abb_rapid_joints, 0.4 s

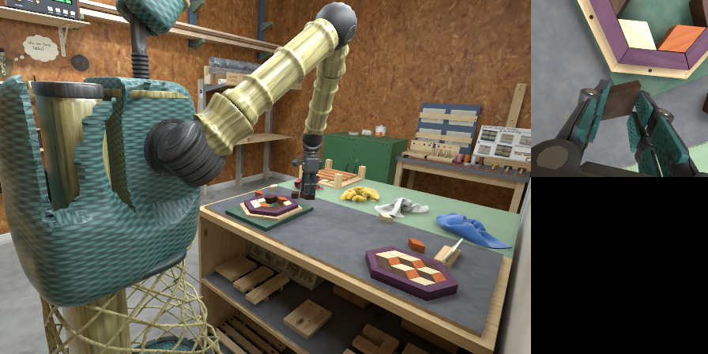R joints 135 15 25 110 -46 -41 85, 698 -120 118, 0 -2 -100, 62 79 -2, 34. Torso joints 595. Base. Camera -304 -841 508, 69 68 -27, 71 -70 4
MoveAbsJ [135.0,14.6,25.1,109.5,-46.2,-41.3,85.4], vmax, fine, tool0;
g_MoveTo 33.6;
Set_torso [594.9];
Set_base [0.0,0.0,0.0];

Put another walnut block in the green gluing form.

MoveAbsJ [133.6,14.0,33.0,115.1,-53.9,-41.9,66.8], vmax, fine, tool0;
g_MoveTo 27.8;
